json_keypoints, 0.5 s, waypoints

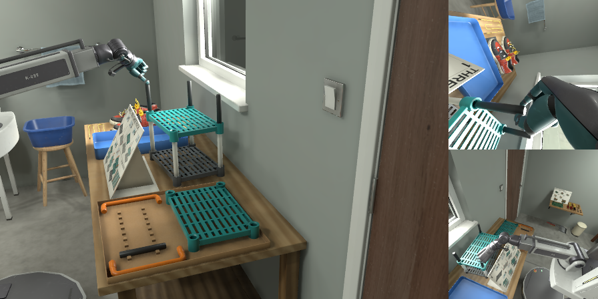R 647 337 376, 64 10 -76, -12 99 3, 1, tips 15 33 122, 15 64 123, 7 34 77, -8 30 69, -17 30 62. Base. Camera 618 -1507 738, 19 91 -36, 98 -21 -2
{"arm": {"points": [570.5, 324.4, 467.2, 648.4, 326.4, 375.4, 645.9, 347.0, 376.1], "thumb": [14.5, 33.3, 122.2], "index": [15.4, 64.5, 122.5], "middle": [6.7, 33.5, 77.0], "ring": [-8.3, 29.6, 69.5], "little": [-17.5, 30.5, 62.2]}, "base": [0.0, 0.0, 0.000]}

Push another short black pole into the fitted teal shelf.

{"arm": {"points": [570.9, 324.6, 454.7, 648.7, 326.8, 362.9, 646.3, 346.8, 363.5], "thumb": [14.8, 38.4, 120.9], "index": [15.5, 60.8, 122.5], "middle": [6.7, 33.4, 76.9], "ring": [-8.8, 29.6, 68.7], "little": [-16.3, 30.7, 62.9]}}
